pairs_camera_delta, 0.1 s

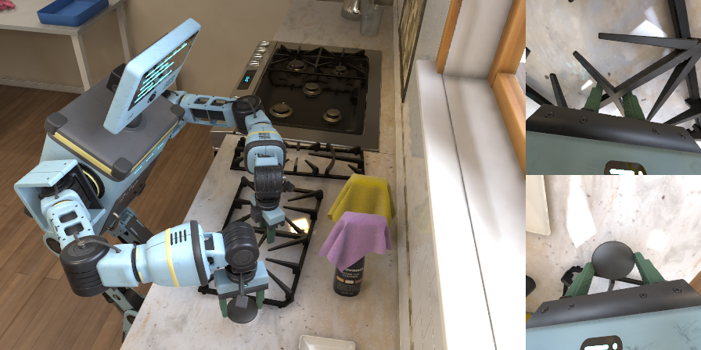R -49 305 1076, -1 78 62, -96 17 -23, 72. L 11 172 1345, -1 78 63, 49 55 -68, 33. Base. Camera 997, 1 -78 -62

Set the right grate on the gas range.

R: position x=-25 y=-19 z=+10 rotation rx=+0.1 ry=-7.4 rz=-5.9 grip=-13 | L: position x=-1 y=-24 z=-17 rotation rx=-0.1 ry=+0.1 rz=-0.3 grip=-18 | base forward=+0 left=+0 turn_left=+0.0
